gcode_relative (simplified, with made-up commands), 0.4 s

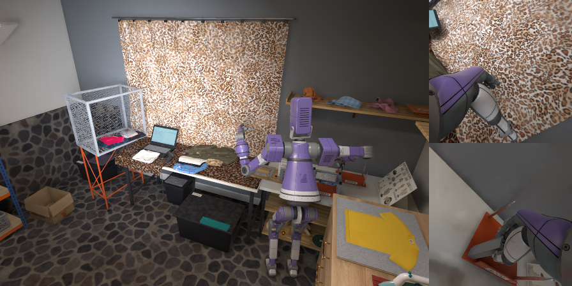R 402 -517 117, -10 -28 -96, 90 -44 4, 23, tips 15 28 124, 24 68 125, 7 64 125, -10 43 56. L 559 342 457, 67 -74 -2, -74 -67 0, 96, tips 15 12 123, 21 -106 124, 4 -106 125, -13 -107 122. Base. Camera -1641 557 1340, 90 4 -43, 4 -100 1

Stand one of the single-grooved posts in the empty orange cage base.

T1 G91 G1 X0.0 Y0.0 Z0.0 A0.0 B0.0 C0.0 S35.7
T1 M100 (thumb) -0.5 -9.2 0.6
T1 M100 (index) 0.4 7.9 0.6
T1 M100 (middle) -1.2 9.4 0.1
T1 M100 (ring) -0.1 -0.2 1.3
